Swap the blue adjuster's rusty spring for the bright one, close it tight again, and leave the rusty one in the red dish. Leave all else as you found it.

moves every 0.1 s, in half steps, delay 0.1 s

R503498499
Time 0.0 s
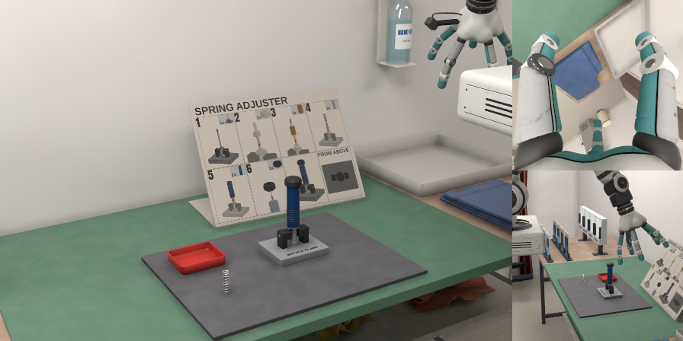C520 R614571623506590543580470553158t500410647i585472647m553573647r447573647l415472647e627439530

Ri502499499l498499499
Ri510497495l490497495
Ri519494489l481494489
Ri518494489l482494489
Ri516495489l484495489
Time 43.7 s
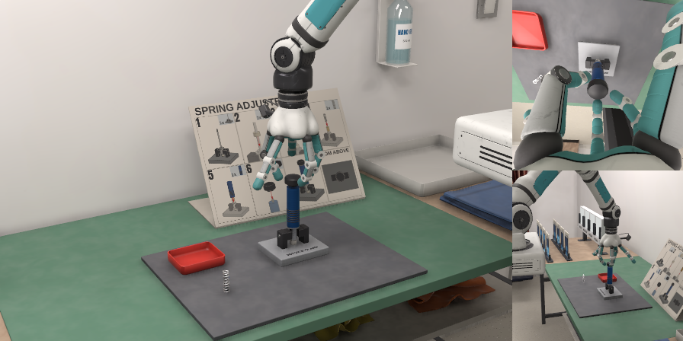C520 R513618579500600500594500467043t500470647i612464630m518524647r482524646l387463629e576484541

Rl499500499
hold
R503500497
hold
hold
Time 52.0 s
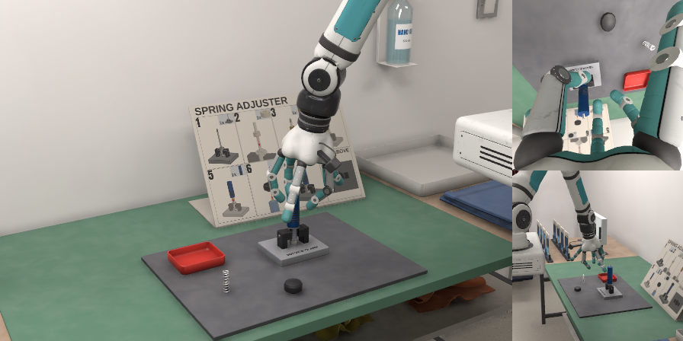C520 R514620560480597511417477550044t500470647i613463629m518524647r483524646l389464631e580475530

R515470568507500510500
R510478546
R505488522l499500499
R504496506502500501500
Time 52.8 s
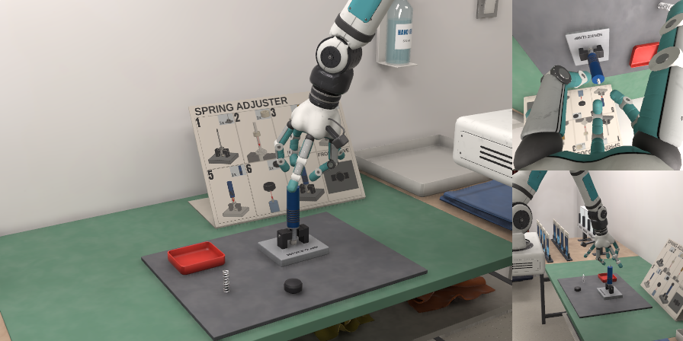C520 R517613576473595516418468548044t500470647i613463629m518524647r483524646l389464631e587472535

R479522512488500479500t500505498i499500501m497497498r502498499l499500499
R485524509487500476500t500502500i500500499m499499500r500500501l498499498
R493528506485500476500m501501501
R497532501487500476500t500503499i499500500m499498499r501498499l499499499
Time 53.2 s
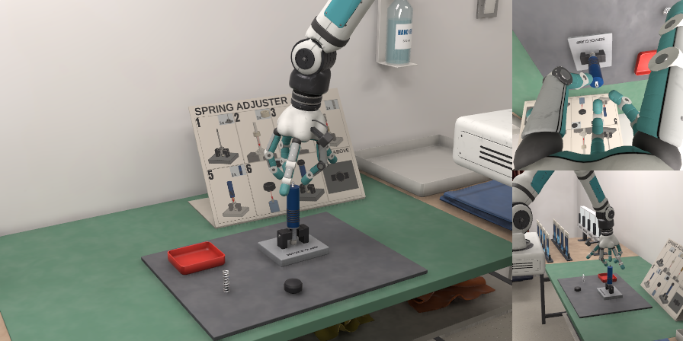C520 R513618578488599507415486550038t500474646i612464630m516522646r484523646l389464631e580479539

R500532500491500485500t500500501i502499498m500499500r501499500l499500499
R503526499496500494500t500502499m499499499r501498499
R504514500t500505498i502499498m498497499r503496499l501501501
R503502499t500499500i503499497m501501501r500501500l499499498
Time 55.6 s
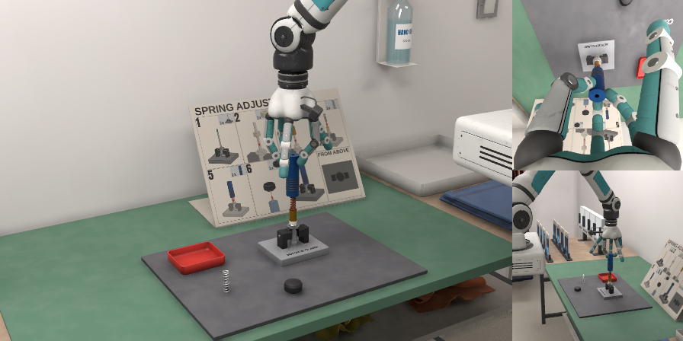C520 R513607578500600500414500551022t500482647i597469642m511515646r488516647l400467640e580479539

R503452499i496501502
R507462499
R514474498
R526490496i498501501
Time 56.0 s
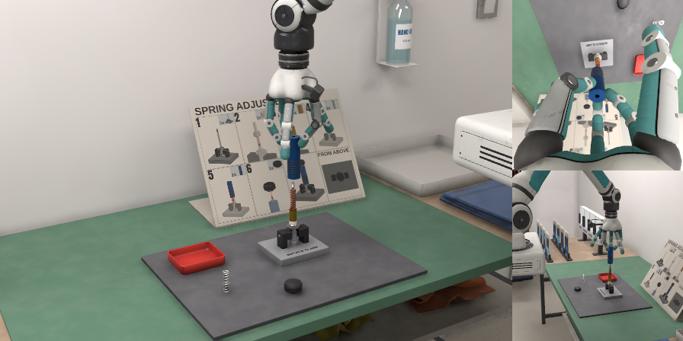C520 R514598578500600500414500551022t500482646i593470644m511515647r488516647l400467640e584475536

R542508495
R561530492i498501501
R574550492
R578566491
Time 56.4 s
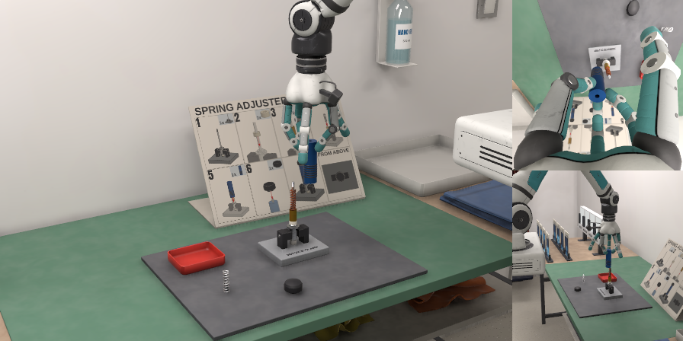C520 R524603577500600500414500551022t500482646i591471645m511515647r488516647l400467640e588472536

R574576492
R565584492
R555588494
R542588495
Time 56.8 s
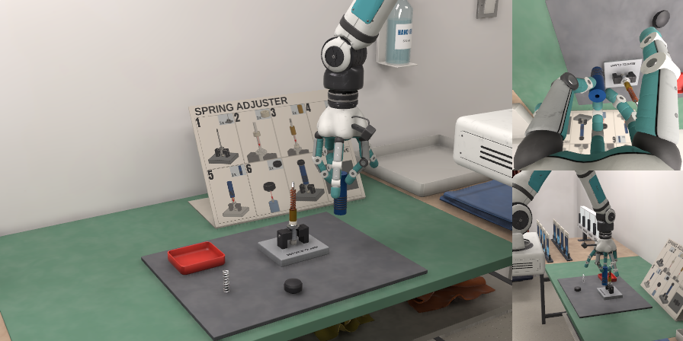C520 R539620576500600500414500551022t500482646i591471645m511515647r488516647l400467640e588474540

R528584495
R515566496
R507546499
R503530499
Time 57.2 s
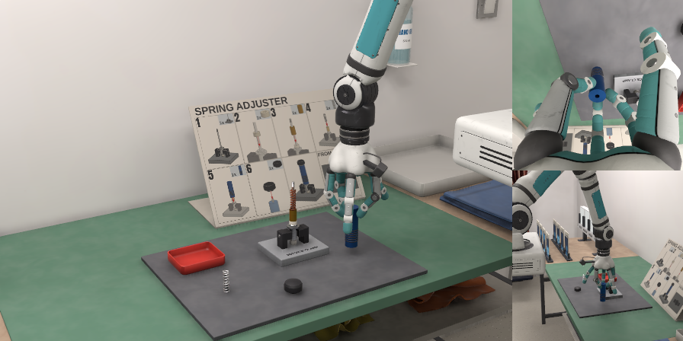C520 R544638575500600500414500551022t500482646i590471645m511515647r488516647l400467640e581483547

R503518499t500509495i498500500m494494496r506492495
Rt500507496m495496497r505493496
R503500499
hold
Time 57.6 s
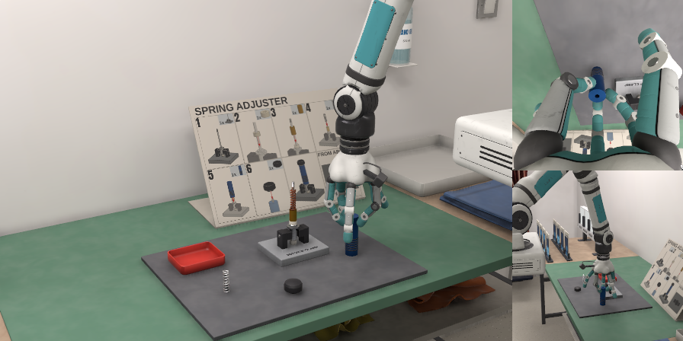C520 R544641575500600500414500551022t500482646i588471645m511515647r488516647l400467640e579486549

hold
R502498501500502500500t500506497m497497498r504495497
R502498501500504500500t500502499m499499499r501498499
R503498499500504500500t500499500m500501500r500501500
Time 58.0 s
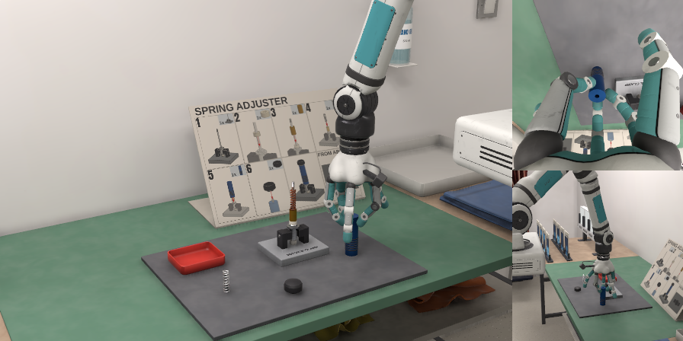C520 R544641575500600500414500552023t500481646i588471645m511515647r488516647l400467640e579486549

hold
Rt500499500m500501500r500501500
Rm501501500r499501500
Rt500497500i503499499m502503500r498502500l498499499
R503496499t500494500i510497495m504505500r497504500l495498496
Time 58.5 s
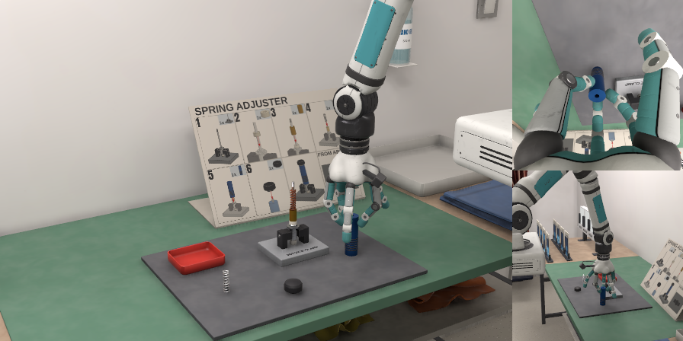C520 R544641575500600500415500553026t500479647i588471645m512517647r487518647l400467640e579486549

R503480499i513496493l492497493
R501462498i513496492l492498494
R498450499503500503500i512496492
R496444500504500506500i510497492
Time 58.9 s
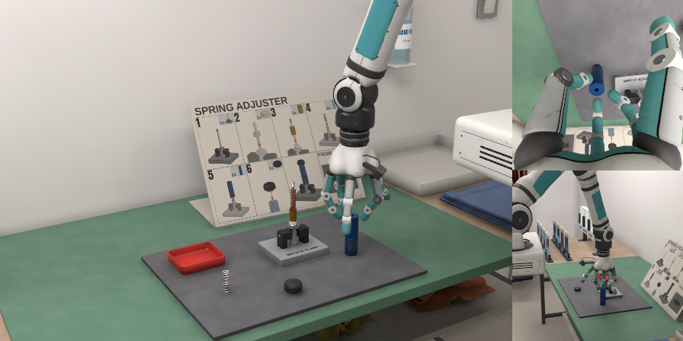C520 R544636575500600500415499553037t500474647i602467638m515521647r484521647l395466636e581483547

R485442500506498511500i508498493l496499497
R470442499509498515500l496499497
R452446500510500518500i504499497l496499496
R436450500512500521500l496499496
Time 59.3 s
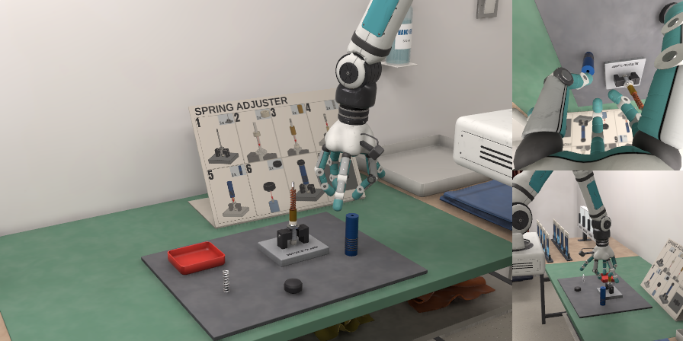C520 R538623575490599506415489552037t500474647i611464630m516522647r484522647l390465632e587475541

R426458499514498522500
R425466501512498521500l498499498
R440478502509498515500
R459486499505500509500
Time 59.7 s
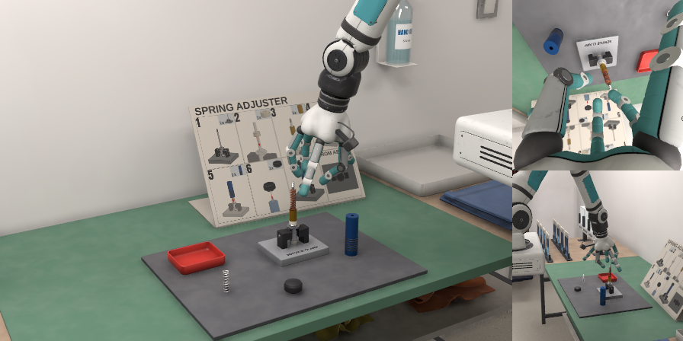C520 R521615576475596515418471549037t500474647i613463629m516522647r484522647l391465633e588472536

R480492500l496499496
hold
hold
Rl496498496
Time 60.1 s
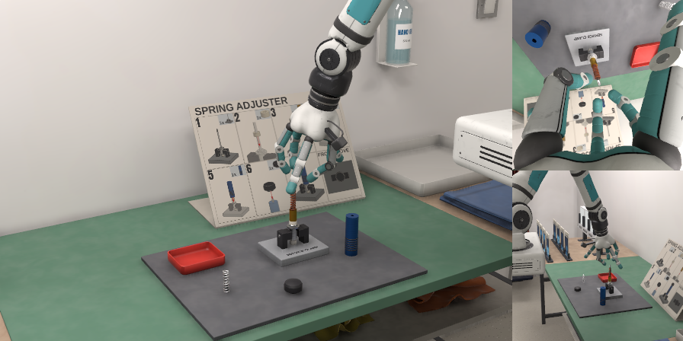C520 R517614576473595516419469549037t500474647i613463629m516522647r484522647l391465632e586473535

hold
R497504501497498497500t500504500m498497500r503496500l497499497
R488512508492498488500t500505500m497496500r504495500
R481518513489500482500t500505500m497496500
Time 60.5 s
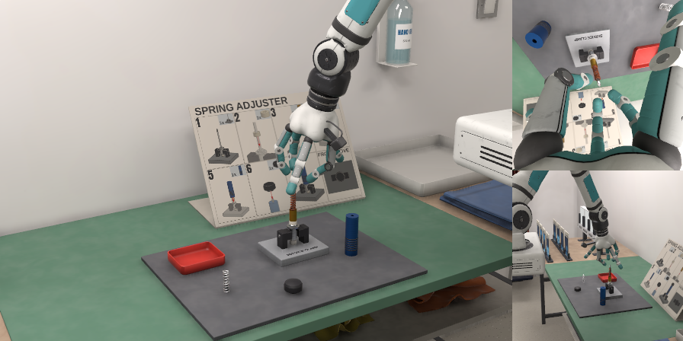C520 R516615576475596514417471549034t500475647i613463629m515521647r485520647l389464631e586473535

R482522511486500478500t500501499m499499499r502498499l498499498
R488526508487500476500t500505498i499500501m497496498r503496498l499499498
R496532505487500476500t500502500i499500500m499499500r501499500l497499497
R500532500489500482500t500501500m499499500r501498499l498499498
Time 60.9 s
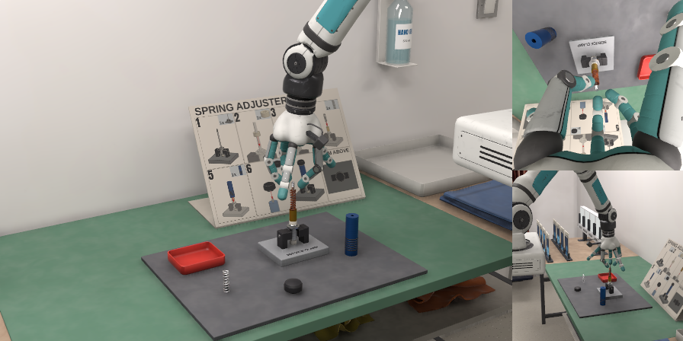C520 R513621579492600504414491551024t500480646i613463629m512517646r489516646l390464632e578482540

R501530498494500489500t500504498i498500501m498497498r503496498l499500499
R503520499t500500501i503499498m500500501r499500500l497499497
Rt500501500m500499500r500499500
Rt500503499i502500498m498497499r502497499l499500499
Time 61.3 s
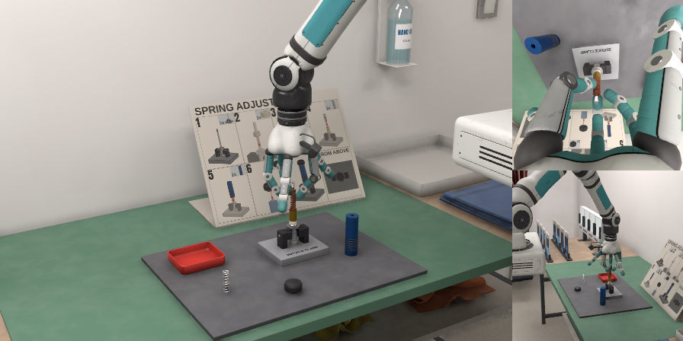C520 R513627578500600500414500551020t500482646i610464632m511516646r490514646l391464632e572489543

Rt500499501i502499498m500500501r499502501l496499496
Rt500498501m500501501r499502501
Rt500500501m500500501r500500501l496499496
Rt500504500m497496500r502497500l497499497
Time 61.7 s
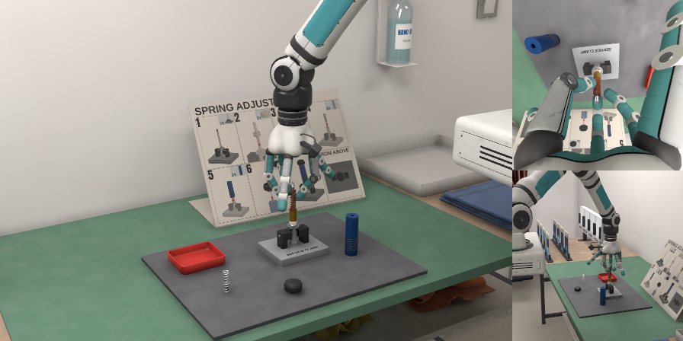C520 R513627579500600500414500551021t500482646i612463629m511515647r489515646l390464632e573489543

hold
Rt500505500m497496500r503496500
Rt500504500m497496500
Rt500504500m497496500r503497500
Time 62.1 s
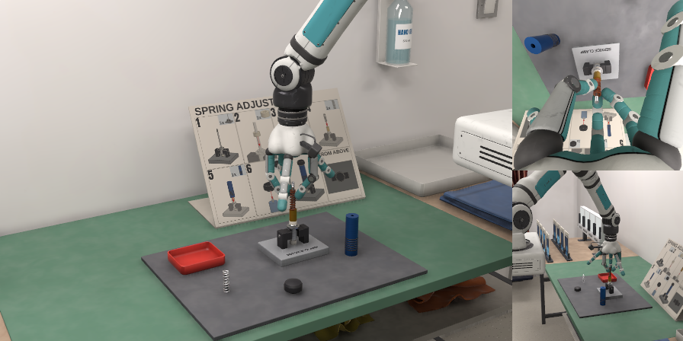C520 R513627579500600500414500551012t500487647i613463629m508511647r492511647l390465632e573489543

Rt500499500m497495500r501500500
Rt500503498m498497498r502498498
Rt500508495i497502503m496495495r504494496l499500499
Rt500510495i494502505m496495495r504493496l503501502
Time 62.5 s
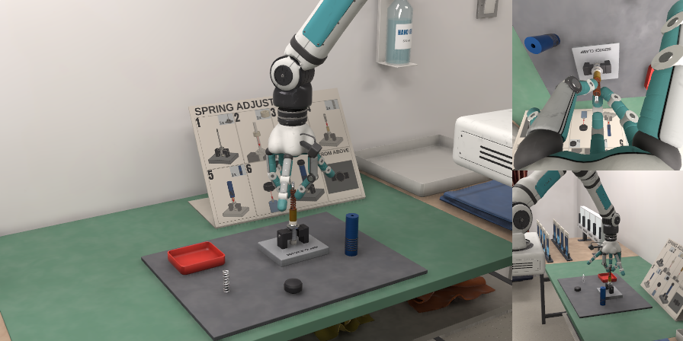C520 R513627579500600500414500551009t500487647i613463629m507509647r493510646l390465632e573489543

R503488499i494502505l506502505
R503472499i494502505l506502504
R503458499i494502505m496494496l503501503
R503452499i494502505l501500501
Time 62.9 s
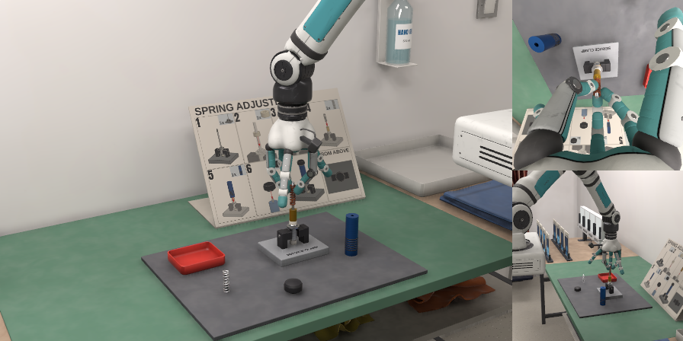C520 R513623579500600500414500551008t500488646i606465635m507509646r493510646l399468639e574487543

R503450499t500509495i494502504r504493496
R503450499i494502504l501500500
R503454499i494502504
R501462498i494502504m495493496r505493495l502500501
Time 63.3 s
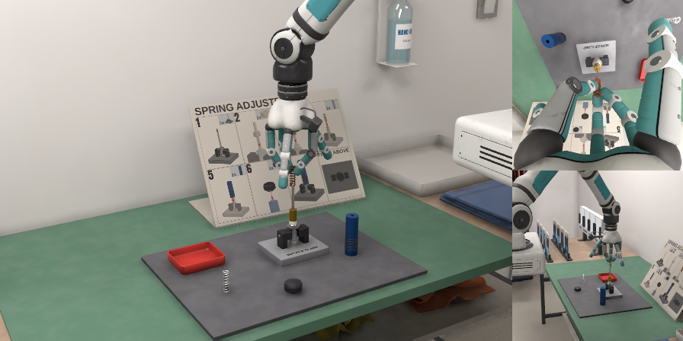C520 R513613579500600501414499551008t500488646i598468640m507509646r493510646l400468640e578482540

R493476497t500510494r505492495l505501503
R481490494499500502500i498501501l505502503
R461508489500500504500m495493495
R440522486502500510500l503501501
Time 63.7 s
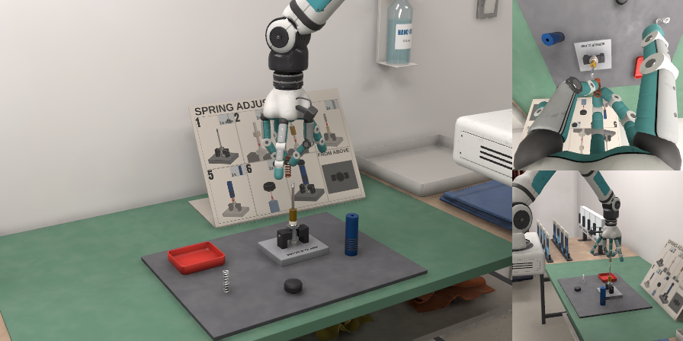C520 R509609578499600500414499551007t500489646i594470644m507509647r493510646l405469643e579480539

R425534482505500513500t500510494i499500500l503501501
R418542478507500519500t500511493i498501501m494492494r506491494l503501501
R414546477508500521500i498501501l504501502
R416550477507500523500i497501501
